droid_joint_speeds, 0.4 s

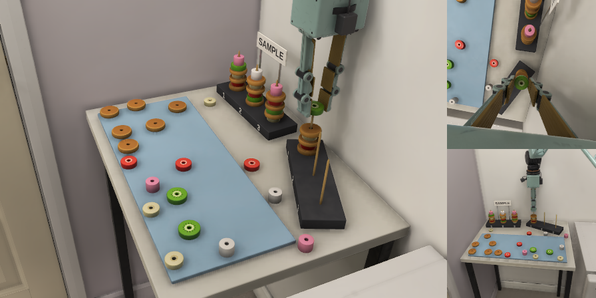R joints 67 58 65 0 57 -70, 413 -915 153, 0 0 -100, 5 -100 0, 40. Torso joints 222. Camera -300 -356 659, 73 -36 -58, -42 -91 2

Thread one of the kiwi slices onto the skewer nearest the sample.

[0.00, -0.02, 0.00, 0.00, 0.02, 0.00, 0.73, 0.000]
